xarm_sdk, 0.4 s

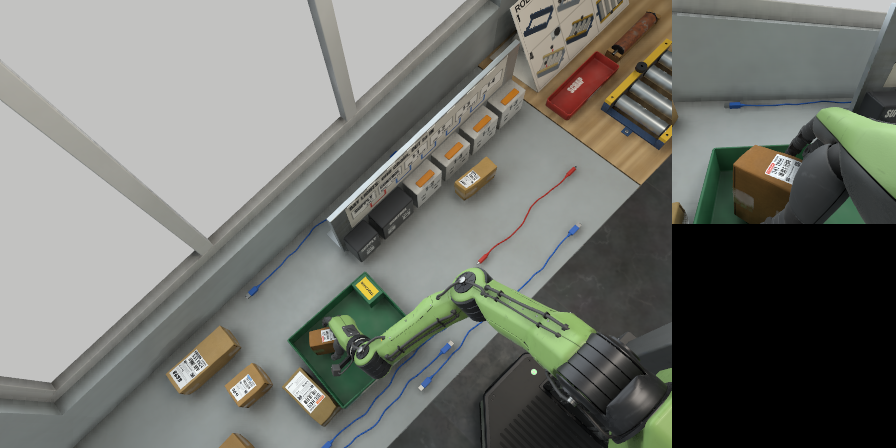R 350 -624 96, 40 -21 -89, -45 -89 1, 50, tips 15 2 125, 15 91 126, 6 44 73, -10 40 69. Base. Camera 324 -289 1621, -12 -34 -93, -72 68 -15
arm.set_servo_cartesian([349.9, -623.9, 96.4, 179.6, -27.0, -26.8])
arm.set_gripper_position(443)
arm.move_thumb(15.2, 2.2, 124.7)
arm.move_index(15.1, 90.7, 125.6)
arm.move_middle(6.3, 43.7, 73.4)
arm.move_ring(-9.7, 39.8, 69.0)
base.move(0.0, 0.0, 0.0)

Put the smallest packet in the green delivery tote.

arm.set_servo_cartesian([349.6, -624.7, 124.9, 178.6, -30.4, -26.8])
arm.set_gripper_position(434)
arm.move_thumb(15.3, 3.0, 124.7)
arm.move_index(15.3, 91.2, 125.5)
arm.move_middle(6.3, 43.5, 73.4)
arm.move_ring(-10.1, 40.0, 67.6)
